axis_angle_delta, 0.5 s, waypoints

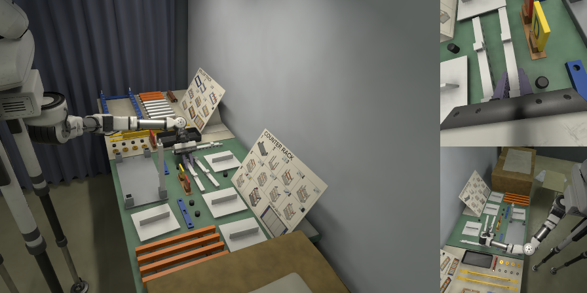R 769 99 16, 0 -71 -71, -100 0 0, 20. Base. Camera 394 -1014 908, 36 75 -55, 92 -40 6

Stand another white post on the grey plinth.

position: -0.1 2.4 8.5; rotation: 1.00 0.00 0.01 13.1; gripper: 0.0
base: 0.0 0.0 0.0
